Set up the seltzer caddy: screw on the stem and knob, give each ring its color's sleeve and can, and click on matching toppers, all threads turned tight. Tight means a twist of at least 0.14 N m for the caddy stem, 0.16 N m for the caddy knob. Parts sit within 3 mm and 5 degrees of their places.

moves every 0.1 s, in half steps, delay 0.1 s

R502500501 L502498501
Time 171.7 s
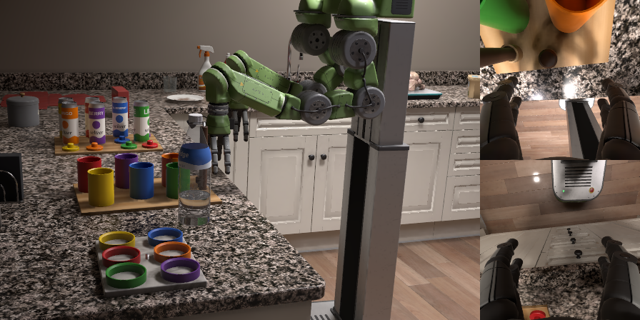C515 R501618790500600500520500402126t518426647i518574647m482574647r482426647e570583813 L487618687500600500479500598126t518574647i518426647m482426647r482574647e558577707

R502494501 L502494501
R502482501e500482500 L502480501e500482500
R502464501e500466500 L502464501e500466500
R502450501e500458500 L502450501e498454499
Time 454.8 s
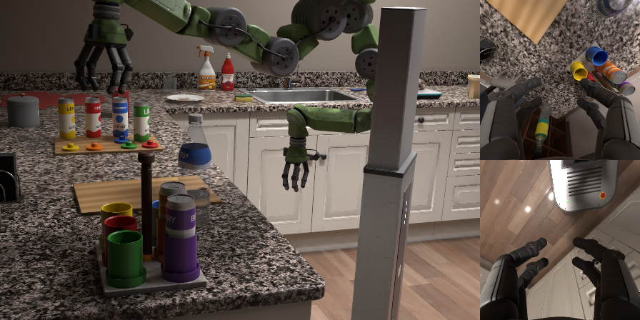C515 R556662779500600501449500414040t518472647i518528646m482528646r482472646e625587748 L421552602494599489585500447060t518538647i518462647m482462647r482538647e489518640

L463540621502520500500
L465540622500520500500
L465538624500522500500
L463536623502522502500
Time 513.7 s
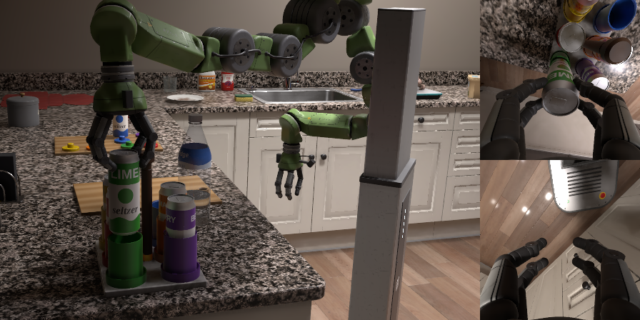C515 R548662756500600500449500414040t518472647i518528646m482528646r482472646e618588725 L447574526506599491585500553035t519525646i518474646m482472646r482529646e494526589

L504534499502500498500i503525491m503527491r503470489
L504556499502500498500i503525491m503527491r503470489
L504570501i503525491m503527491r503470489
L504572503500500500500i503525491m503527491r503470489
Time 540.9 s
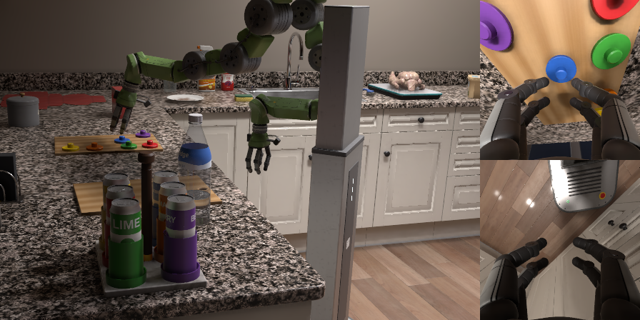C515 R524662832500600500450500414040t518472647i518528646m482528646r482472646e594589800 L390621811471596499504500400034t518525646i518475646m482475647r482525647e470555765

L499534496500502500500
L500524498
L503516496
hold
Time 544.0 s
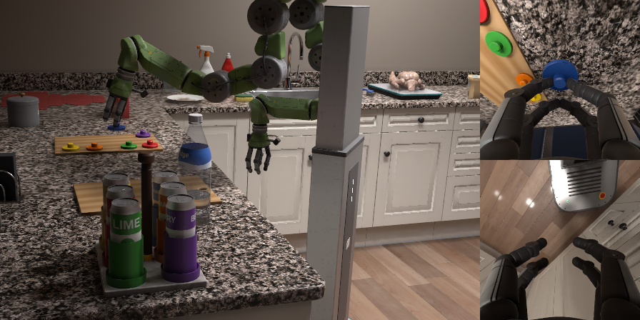C515 R524662831500600500450500414040t518472647i518528646m482528646r482472646e594588800 L396601748469595500503501400016t518515646i518484646m482495642r482505642e486567732

L523458372498492500500
L525458372498492500500
L525458372498492500500e506490460
L525456372500492500500e500486461
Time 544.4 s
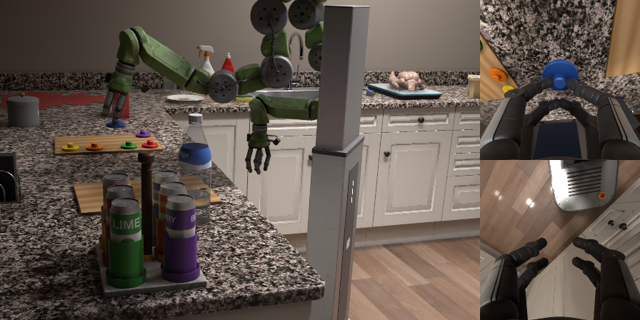C515 R524662831500600500450500414040t518472647i518528646m482528646r482472646e593589800 L402591718470595498509501400016t518515646i518484646m482495642r482505642e490565721

L525456374500492500500e494482458
L525454374498492500500t501483493i499525488m500514493r500486493
L525458374498490498500t501482492i499527487m500516492r500484492
L523456374498490500500t500481492i499528486m500517491r500483491
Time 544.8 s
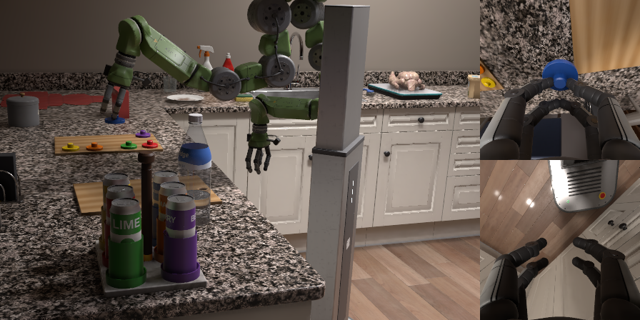C515 R524662831500600500450500414040t518472647i518528646m482528646r482472646e593588800 L406583695470595497514501401016t518515646i518484646m482495642r482505642e489562715

L521458374498492500500
L519458373498494500500
L521460374498494500500
L523462374498494502500
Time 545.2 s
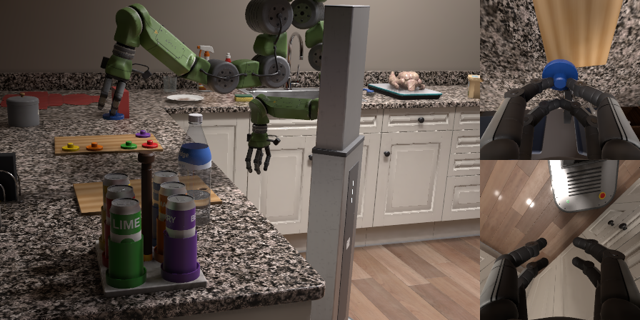C515 R524662831500600500450500414040t518472647i518528646m482528646r482472646e593588800 L410575668471595495519501402016t518515646i518484646m482495642r482505643e486555703

L525462374
L527462375498496500500e488464428
L533464376498496500500e490464425
L537466377e497462424
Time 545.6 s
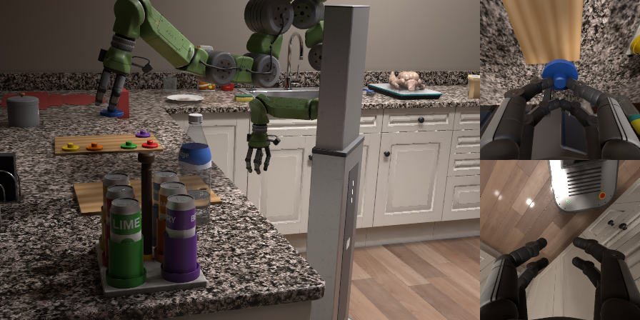C515 R524662831500600500450500414040t518472647i518528646m482528646r482472646e593588800 L415566638471595494523500403016t518515646i518484646m482495642r482505643e482544685

L542466380498498502500e503460425
L546468381e507458424
L554470382498498502500e513456425
L559470385e516454428
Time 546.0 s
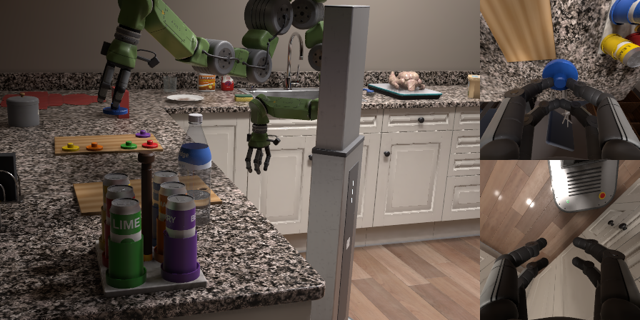C515 R524662831500600500450500414040t518472647i518528646m482528646r482472646e593588800 L423561615471595494523501403016t518515646i518484646m482495642r482505643e483537673

L568472391e524454431
L576476395498498502500e529456434
L585486401498492502500e536466442
L587504409498484500500e538480452
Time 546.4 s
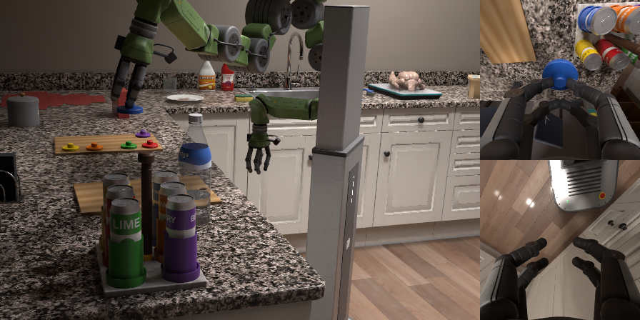C515 R524662831500600500450500414040t518472647i518528646m482528646r482472646e593588800 L437555591470595493524501403016t518515646i518484646m482495642r482505643e488527658

Re502500502 L581538429498482500500e538510465
L568568446498484500500
L547598467498490500500
L528610483498494500500
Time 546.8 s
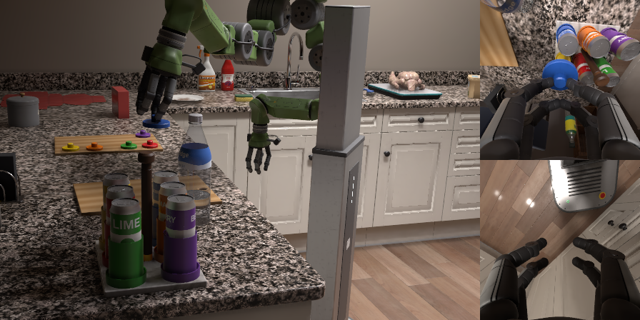C515 R524662831500600500450500414040t518472647i518528646m482528646r482472646e593588800 L454562574471595490534501406015t518515646i518484646m482495642r482505643e496527650

L511598496498496500500
L504570501
L499536504
Lt500487495i499520492m500509496r500490496
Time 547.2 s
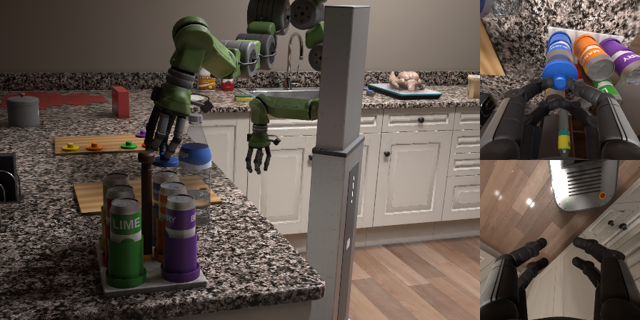C515 R524662831500600500450500414040t518472647i518528646m482528646r482472646e593589800 L458581572472595489537500407015t518515646i518484646m482495642r482505643e499538650

Lt500492497i499513495m500502499r500498499
Li499512496
Li499512496
Lm500503499
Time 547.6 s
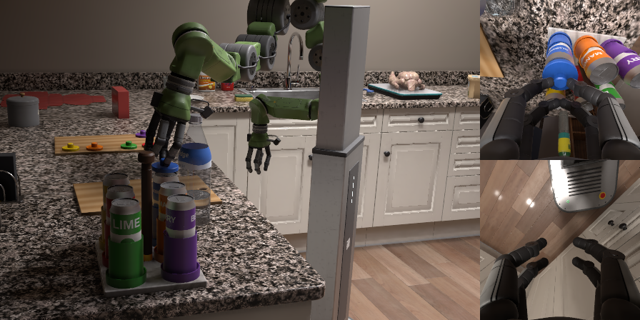C515 R524662831500600500450500414040t518472647i518528646m482528646r482472646e593589800 L458583572472595489537500407017t518516646i518484646m482494643r482507643e499539651

L501498504
L501498506i499513495r500496499
hold
hold
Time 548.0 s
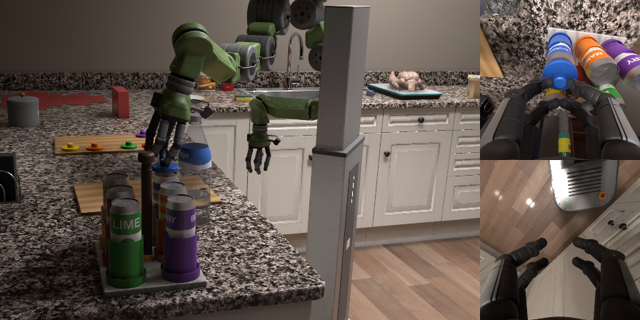C515 R524662831500600500450500414040t518472647i518528646m482528646r482472646e593589800 L457583572472595488537500407017t518516646i518484646m482494643r482507643e499540651

hold
L504512503
L505524503
L503530505
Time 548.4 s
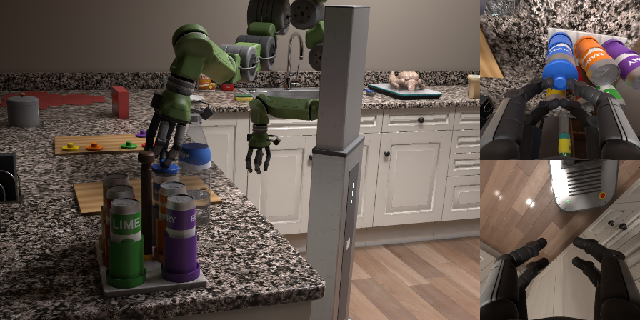C515 R524662831500600500450500414040t518472647i518528646m482528646r482472646e593589800 L458585572472595489537500407017t518516646i518484646m482493643r482506643e499540651

L502524502
L502524502
L501532504t500490496i499516494m500506497r500494497
L501532504t501487495i499519493m500509496r500491495
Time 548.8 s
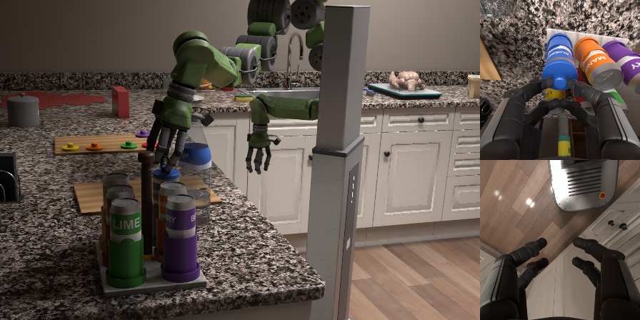C515 R524663832500600500450500414040t518472647i518528646m482528646r482472646e593588800 L458587572471595487537499407016t518516646i518484645m482494643r482506643e499542652

Lt501485494i500522492m500512494r500488494
Lt501483493i500524490m500514493r500486493
Lt500481492i500527488m500517491r500483491
L499526504t500480491i500528487m500518490r500482490
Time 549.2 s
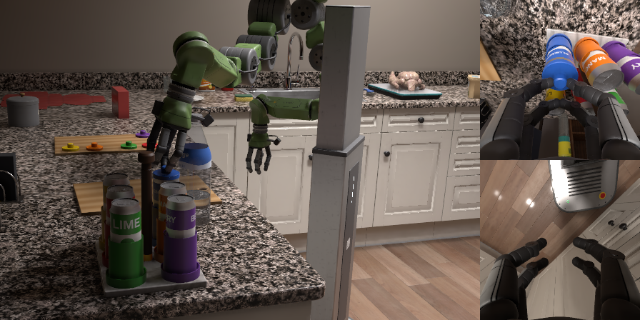C515 R524663832500600500450500414040t518472647i518528646m482528646r482472646e593588800 L458588572472595487537499407016t518516646i518484645m482495643r482505643e499542652

L501514504
L502496502r500483490
L500482502
L500468502
L501468504t500482492i500526488m500515492r500485492
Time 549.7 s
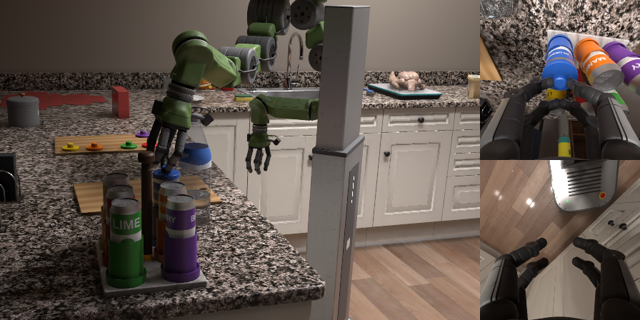C515 R524662831500600501450501414040t518472647i518528646m482528646r482472646e593589800 L458587572472595489537500407016t518515646i518484645m482495643r482505643e499541652

Lt500480491i500528486m500517490r500483490
hold
L503492505
L502494502
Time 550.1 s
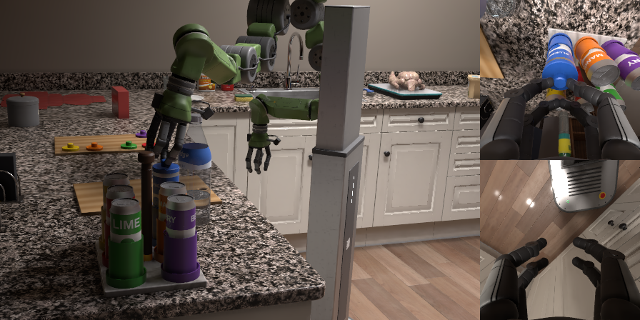C515 R524662831500600500450500414040t518472647i518528646m482528646r482472646e593589800 L458584572472595488537500407015t518515646i518484645m482495642r482505643e499540652

hold
hold
L502502502
L502510502
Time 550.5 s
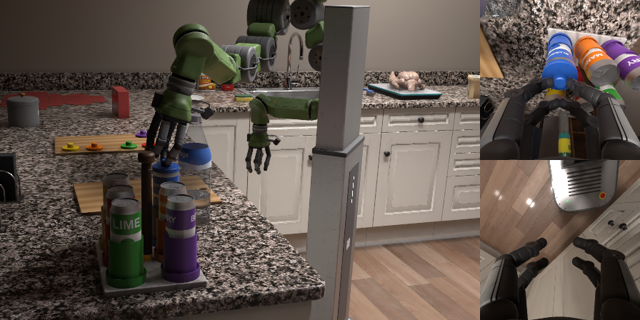C515 R524662831500600501450500414040t518472647i518528646m482528646r482472646e593589800 L458584572472595489537500407015t518515646i518484645m482495642r482505643e499540652

L502514502
L500512502
hold
L501498504
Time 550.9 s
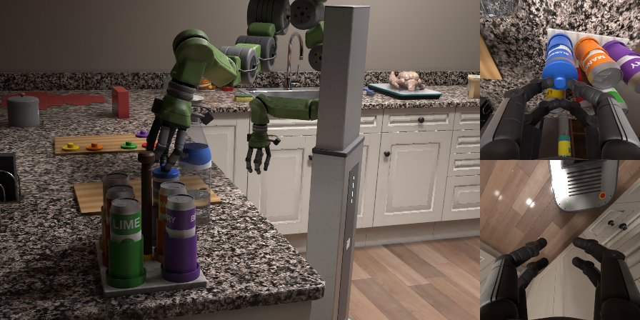C515 R524662831500600500450500414040t518472647i518528646m482528646r482472646e593589800 L458587572471595489537500407015t518515646i518484645m482495642r482505643e499541652

hold
hold
hold
hold
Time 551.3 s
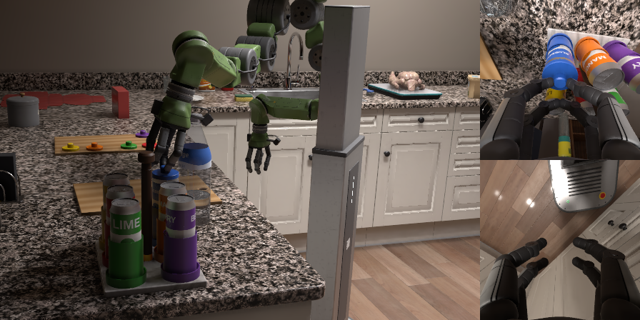C515 R524662831500600500450500414040t518472647i518528646m482528646r482472646e593589800 L458587572472595489537500407015t518515646i518484645m482495642r482505643e499541652

hold
L504496503
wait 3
L501492504t500490497i500515495m500509496r500491496
L501490504t500500501i500501500m500501500r500499500
L501488504t500501500i500499500m500499500r500501500
L501486504t500501499i500499500m500499500r500501500
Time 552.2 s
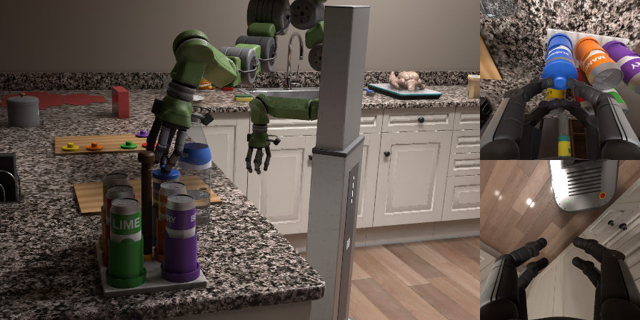C515 R524662831500600500450500414040t518472647i518528646m482528646r482472646e593589800 L458587572472595488537500407018t518517647i518483646m482494643r482506643e499541652

L501468504t500502498i500499499m500498499r500502499
L499446506t500504500i500496500m500494501r500506501
L495412513500502500500t500507500i500492500m500486502r500514502
L489388524500504500500t500506501i500494501m500486503r500514503
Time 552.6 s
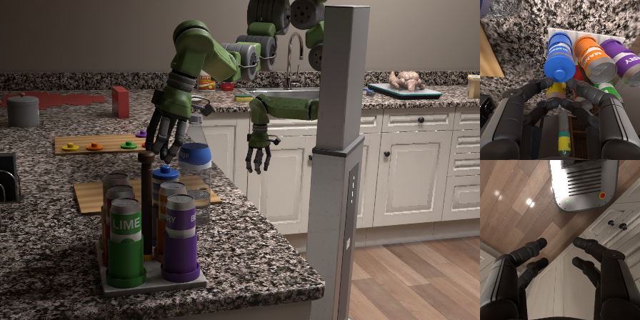C515 R524662831500600500450500414040t518472647i518528646m482528646r482472646e593588800 L458580572472595488537500407022t518519646i518481646m482491643r482509643e499538651

L475380544500506502500m500489502r500511502
L462388566
L450414590500504502500m500497501r500503501e474480538
L442438607502504502500m500498501e474500550
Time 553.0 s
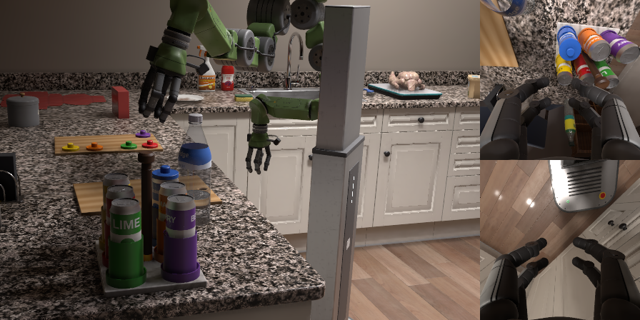C515 R524662831500600501450500414040t518472647i518528646m482528646r482472646e593588800 L452555582470595488535499406033t518525647i518475647m482477646r482523646e495528657

Re500498502 L438466618502506502500e478504569
L439484622502506502500e484506578
Re500500500 L442500627502506502500e489510586
L446508628502508502500
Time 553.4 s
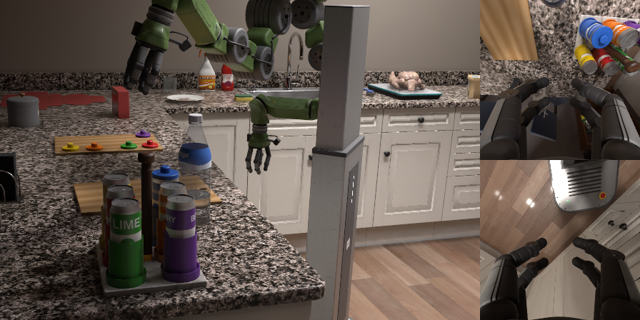C515 R524662831500600501450500414040t518472647i518528646m482528646r482472646e593588800 L439548607468594488531499405034t518525647i518475647m482475647r482525647e492531673

L450516629502510502500
L452518629502510502500
Re500502500 L456522630502510502500e499542569
Re498502500 L457524632501512504500e497550565
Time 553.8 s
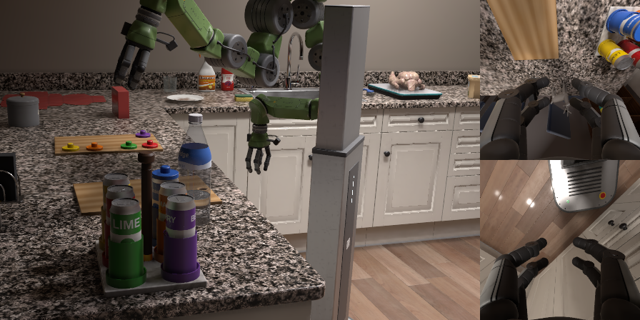C515 R524662831500600501450500414040t518472647i518528646m482528646r482472646e593588800 L428551633465593489526499403034t518525647i518475647m482475647r482525647e491538689

Re502500500 L459528633501512504500e500550561
Re502498500 L462530631504512503500e500546559
Re500500500 L468534630504514501500e501546555
L470534633502516500500
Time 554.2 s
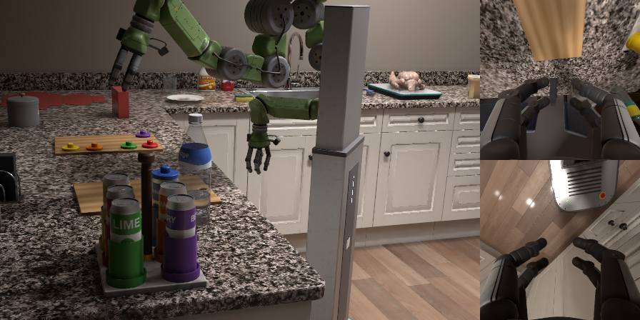C515 R524662831500600501450500414040t518472647i518528646m482528646r482472646e594588800 L421556656462592492519499402034t518525647i518475647m482475647r482525647e491546699

L472536633502516500500
L474536631502516502500
L478538630502516500500
L480538631502516500500
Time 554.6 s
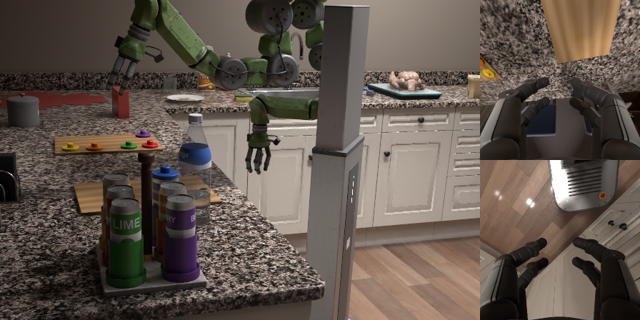C515 R524662831500600500450500414040t518472647i518528646m482528646r482472646e594588800 L414563684461592496508499400034t518525647i518475647m482475647r482525647e493555710

L482540631502516498500
L484540629502516498500
L484542629502516498500
L487542628500516498500
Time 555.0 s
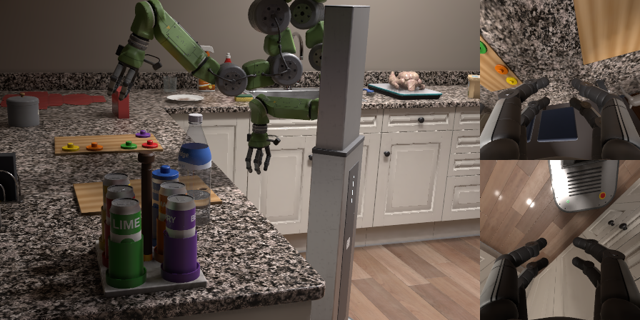C515 R524662831500600500450500414040t518472647i518528646m482528646r482472646e593588800 L410572711462592501497500400034t518525647i518475647m482475647r482525647e495560720

L489542628500516498500
L489542628500516498500
L491542627502514498500
L493542627503514496500
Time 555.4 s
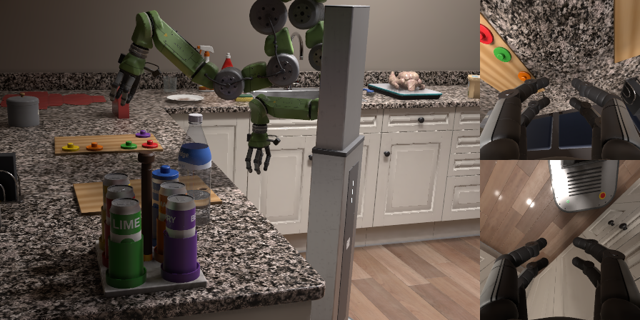C515 R524662831500600500450500414040t518472647i518528646m482528646r482472646e593588800 L407581738463593504486499401034t518525647i518475647m482475647r482525647e494564727

L495544627501512496500
Re498500500 L495544627500512498500e479512545
L495544626500510498500e478510547
L495546626501510496500e476502550
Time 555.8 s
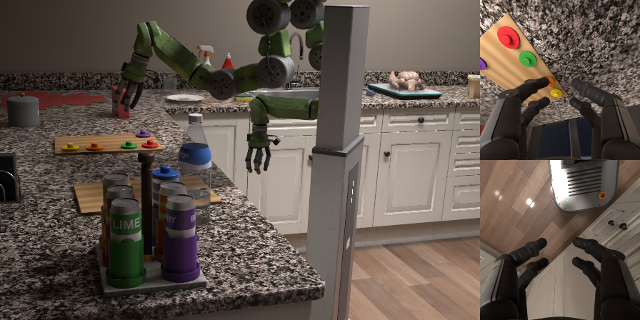C515 R524662831500600500450500414040t518472647i518528646m482528646r482472646e593588800 L405591765467594507477499403034t518525647i518475647m482475647r482525647e491566736

Re500502500 L495546626501508496500e473498554
L495546626500506498500
L497546626500506498500
L500548624502506498500
